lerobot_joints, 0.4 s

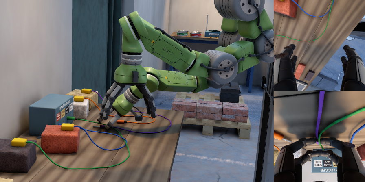R joints -42 -10 38 70 126 81 117, 535 53 20, 67 -4 -75, 6 100 0, 8, tips 19 -15 131, 18 9 131, -18 5 131, -18 -5 131. L joints 30 -37 92 64 107 164 105, 383 366 166, 3 -1 -100, -88 -47 -2, 126, tips 18 74 147, 18 -74 147, -18 -74 147, -18 74 147. Torso joints 736. Base. Camera 169 1551 516, 16 -96 -23, -98 -17 4
{"right_j1.pos": -42.2, "right_j2.pos": -10.4, "right_j3.pos": 38.1, "right_j4.pos": 69.7, "right_j5.pos": 126.0, "right_j6.pos": 81.0, "right_j7.pos": 116.7, "right_grip.pos": 6, "right_thumb_x.pos": 19.0, "right_thumb_y.pos": -15.0, "right_thumb_z.pos": 131.1, "right_index_x.pos": 18.4, "right_index_y.pos": 8.8, "right_index_z.pos": 130.5, "right_middle_x.pos": -18.4, "right_middle_y.pos": 4.8, "right_middle_z.pos": 130.9, "right_ring_x.pos": -18.4, "right_ring_y.pos": -5.1, "right_ring_z.pos": 130.6, "left_j1.pos": 29.9, "left_j2.pos": -37.4, "left_j3.pos": 92.3, "left_j4.pos": 64.2, "left_j5.pos": 107.2, "left_j6.pos": 163.9, "left_j7.pos": 104.7, "left_grip.pos": 100, "left_thumb_x.pos": 18.4, "left_thumb_y.pos": 74.0, "left_thumb_z.pos": 146.6, "left_index_x.pos": 18.4, "left_index_y.pos": -74.1, "left_index_z.pos": 146.5, "left_middle_x.pos": -18.4, "left_middle_y.pos": -74.1, "left_middle_z.pos": 146.5, "left_ring_x.pos": -18.4, "left_ring_y.pos": 74.1, "left_ring_z.pos": 146.5, "t1.pos": 736.0, "forward.pos": 0.0, "left.pos": 0.0, "turn_left.pos": 0.0}

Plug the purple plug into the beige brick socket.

{"right_j1.pos": -41.2, "right_j2.pos": -7.4, "right_j3.pos": 41.9, "right_j4.pos": 69.3, "right_j5.pos": 129.4, "right_j6.pos": 85.4, "right_j7.pos": 106.0, "right_grip.pos": 0, "right_thumb_x.pos": 18.7, "right_thumb_y.pos": -6.9, "right_thumb_z.pos": 127.2, "right_index_x.pos": 18.4, "right_index_y.pos": -2.2, "right_index_z.pos": 125.1, "right_middle_x.pos": -18.4, "right_middle_y.pos": -6.2, "right_middle_z.pos": 124.9, "right_ring_x.pos": -18.4, "right_ring_y.pos": 5.9, "right_ring_z.pos": 124.6, "left_j1.pos": 29.9, "left_j2.pos": -37.2, "left_j3.pos": 92.2, "left_j4.pos": 64.0, "left_j5.pos": 107.2, "left_j6.pos": 163.9, "left_j7.pos": 104.7, "left_grip.pos": 100, "left_thumb_x.pos": 18.4, "left_thumb_y.pos": 74.0, "left_thumb_z.pos": 146.6, "left_index_x.pos": 18.4, "left_index_y.pos": -74.1, "left_index_z.pos": 146.5, "left_middle_x.pos": -18.4, "left_middle_y.pos": -74.1, "left_middle_z.pos": 146.5, "left_ring_x.pos": -18.4, "left_ring_y.pos": 74.1, "left_ring_z.pos": 146.5, "t1.pos": 736.0, "forward.pos": 0.1, "left.pos": -0.1, "turn_left.pos": 0.0}
